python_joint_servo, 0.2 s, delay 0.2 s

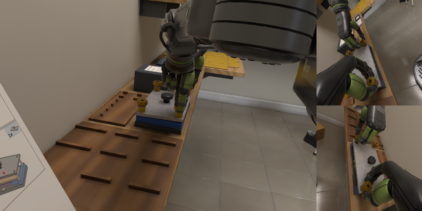R joints 85 63 -85 128 82 -57 12, 389 -146 73, -1 -1 -100, 58 81 -1, 21, tips 14 27 124, 24 63 125, 6 63 125, -10 41 58, -21 40 53. L joints 102 40 -104 115 105 -45 -15, 388 36 77, 0 1 -100, -11 99 1, 19, tips 17 -28 124, 23 -61 125, 6 -62 124, -10 -41 57, -21 -41 51. Torso joints 333. Base. Camera 330 717 327, 15 -92 -35, -98 -20 10
right.servo_j([1.491, 1.105, -1.481, 2.237, 1.431, -0.987, 0.218])
right.gripper.move(0.021)
right.move_thumb(0.014, 0.027, 0.124)
right.move_index(0.024, 0.063, 0.125)
right.move_middle(0.006, 0.063, 0.125)
right.move_ring(-0.010, 0.041, 0.058)
right.move_little(-0.021, 0.040, 0.053)
left.servo_j([1.785, 0.707, -1.820, 2.013, 1.828, -0.784, -0.258])
left.gripper.move(0.019)
left.move_thumb(0.017, -0.028, 0.124)
left.move_index(0.023, -0.061, 0.125)
left.move_middle(0.006, -0.062, 0.124)
left.move_ring(-0.010, -0.041, 0.057)
left.move_little(-0.021, -0.041, 0.051)
torso.move(0.333)
base.move(0.000, 0.000, 0.000)

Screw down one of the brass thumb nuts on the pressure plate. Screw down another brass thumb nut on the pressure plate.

right.servo_j([1.411, 0.999, -1.390, 2.397, 0.989, -1.363, 1.113])
right.gripper.move(0.005)
right.move_thumb(0.015, 0.034, 0.122)
right.move_index(0.023, 0.061, 0.124)
right.move_middle(0.006, 0.061, 0.124)
right.move_ring(-0.011, 0.042, 0.057)
right.move_little(-0.021, 0.041, 0.052)
left.servo_j([1.540, 0.579, -1.521, 1.728, 2.097, -1.254, -1.036])
left.gripper.move(0.004)
left.move_thumb(0.016, -0.034, 0.122)
left.move_index(0.023, -0.058, 0.124)
left.move_middle(0.006, -0.061, 0.123)
left.move_little(-0.021, -0.042, 0.051)
torso.move(0.332)
